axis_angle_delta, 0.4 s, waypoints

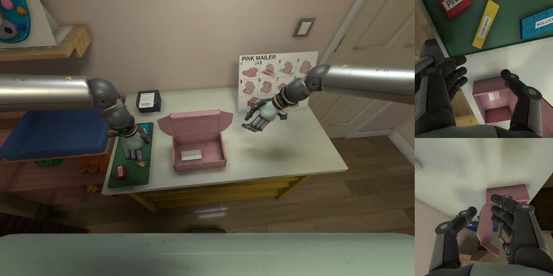R 600 -181 157, 10 54 -83, -100 4 -9, 26, tips 0 -23 145, 23 21 147, 0 21 147, -23 21 147. L 476 263 123, 7 -1 -100, 99 -16 7, 64, tips 0 42 145, 23 -40 146, 0 -40 146, -23 -40 147. Base. Head 0 55. Camera 127 0 715, 57 0 -82, 0 -100 0

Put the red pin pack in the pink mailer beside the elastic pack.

right position: 0.0 0.0 0.0; gripper: 2.7; thumb: 0.0 -0.1 0.0; index: 0.0 0.0 0.0; middle: 0.0 0.0 -0.1; ring: 0.0 0.0 -0.1
left position: -0.6 6.2 -0.7; rotation: 0.05 0.04 -1.00 25.4; gripper: 6.3; thumb: 0.0 -0.1 0.0; index: 0.0 0.1 0.0; middle: 0.0 0.1 0.0; ring: 0.0 0.1 0.0
base: 0.0 0.0 0.0
head: -0.1 0.0
